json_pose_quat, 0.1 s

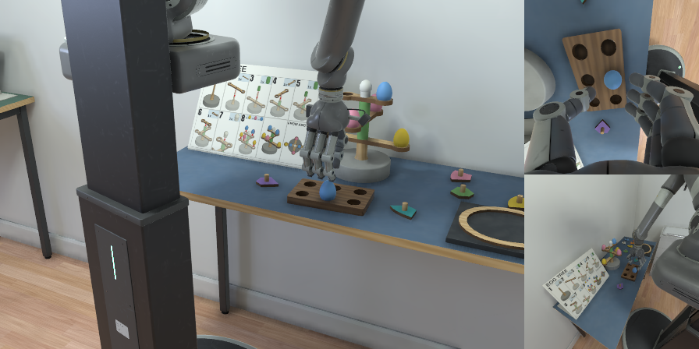R 391 -160 109, 0 0 -100, -99 -12 0, 55, tips 0 -40 176, 30 38 178, 0 38 178, -30 38 178. Base. Camera -738 -926 668, 69 61 -39, 66 -75 -1
{"arm": {"position": [0.391, -0.160, 0.109], "rotation": [0.001, 0.749, -0.662, 0.002], "gripper": 0.055, "thumb": [0.000, -0.040, 0.176], "index": [0.030, 0.038, 0.178], "middle": [0.000, 0.038, 0.178], "ring": [-0.030, 0.038, 0.178]}, "base": [0.000, 0.000, 0.000]}

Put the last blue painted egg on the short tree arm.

{"arm": {"position": [0.391, -0.162, 0.099], "rotation": [0.002, 0.750, -0.662, 0.001], "thumb": [0.000, -0.039, 0.176], "index": [0.030, 0.037, 0.178]}}
